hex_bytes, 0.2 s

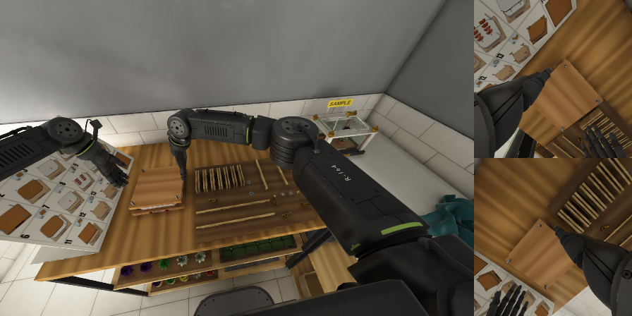R -256 420 380, -87 48 -11, 47 88 8, 23, tips 46 87 63, 22 119 84, 4 127 88, -15 122 82, -34 104 70. L -356 421 361, 86 50 13, 50 -87 6, 25, tips 47 -87 63, 22 -121 81, 4 -129 85, -15 -122 82, -34 -103 72. Base. Head -10 46. Camera 1396, 0 72 70, 100 0 0

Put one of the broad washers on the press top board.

8008047F8800800800B64800800800800800800800800800800800800800800800805804807800800800B10800800800800800800800800800800800800800800800800800800800800
